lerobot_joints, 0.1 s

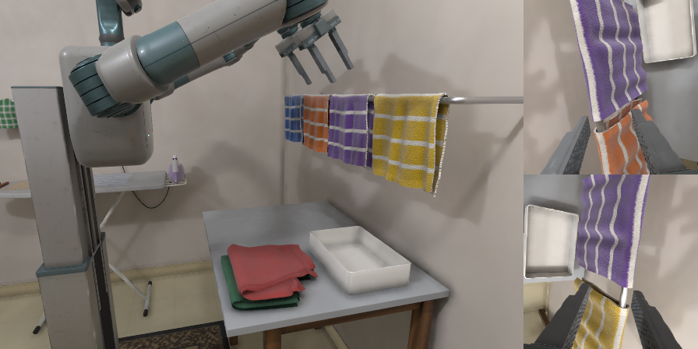R joints 114 23 -83 96 79 -94 -18, 691 -73 1459, 58 0 -81, 81 0 58, 56. L joints 114 30 -83 99 80 -93 -22, 693 124 1460, 58 0 -82, -82 1 -58, 56. Torso joints 891. Base. Camera 225 -996 1392, 23 94 -24, 97 -23 0
{"right_j1.pos": 113.9, "right_j2.pos": 23.4, "right_j3.pos": -83.0, "right_j4.pos": 96.4, "right_j5.pos": 79.4, "right_j6.pos": -93.6, "right_j7.pos": -18.1, "right_grip.pos": 44, "left_j1.pos": 113.6, "left_j2.pos": 30.0, "left_j3.pos": -82.6, "left_j4.pos": 98.7, "left_j5.pos": 80.2, "left_j6.pos": -93.0, "left_j7.pos": -22.5, "left_grip.pos": 44, "t1.pos": 890.8, "forward.pos": 0.0, "left.pos": 0.0, "turn_left.pos": 0.0}

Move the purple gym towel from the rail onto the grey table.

{"right_j1.pos": 113.7, "right_j2.pos": 23.3, "right_j3.pos": -83.1, "right_j4.pos": 96.0, "right_j5.pos": 79.3, "right_j6.pos": -93.5, "right_j7.pos": -18.4, "right_grip.pos": 44, "left_j1.pos": 113.4, "left_j2.pos": 29.8, "left_j3.pos": -82.7, "left_j4.pos": 98.2, "left_j5.pos": 80.1, "left_j6.pos": -92.9, "left_j7.pos": -22.8, "left_grip.pos": 44, "t1.pos": 890.6, "forward.pos": 0.0, "left.pos": 0.0, "turn_left.pos": 0.0}
